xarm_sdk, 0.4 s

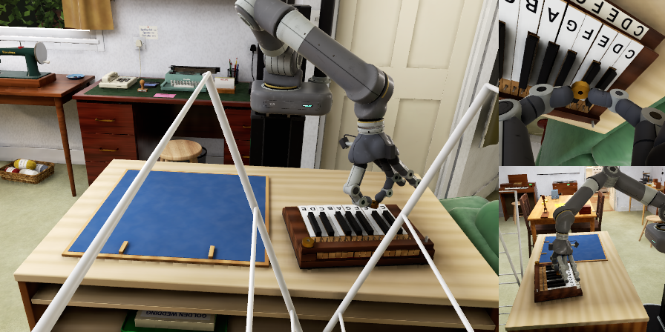R 688 215 92, 15 16 -98, -51 86 6, 17, tips 0 -23 159, 30 126 156, 0 18 160, -30 126 156. Base. Camera 1553 -66 570, -91 -3 -42, -4 100 3
arm.set_servo_cartesian([688.2, 215.4, 92.4, 176.6, 12.2, -149.8])
arm.set_gripper_position(94)
arm.move_thumb(0.0, -22.7, 158.6)
arm.move_index(30.3, 125.9, 155.8)
arm.move_middle(0.0, 17.5, 160.5)
arm.move_ring(-30.3, 126.2, 155.6)
base.move(0.0, 0.0, 0.0)

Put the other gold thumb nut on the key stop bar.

arm.set_servo_cartesian([746.4, 278.2, 92.6, 177.1, 12.5, -123.2])
arm.set_gripper_position(12)
arm.move_thumb(0.0, -12.7, 153.2)
arm.move_index(30.3, 126.4, 155.8)
arm.move_middle(0.0, 3.5, 152.6)
arm.move_ring(-30.3, 125.9, 155.1)
base.move(-0.1, 0.0, 0.0)
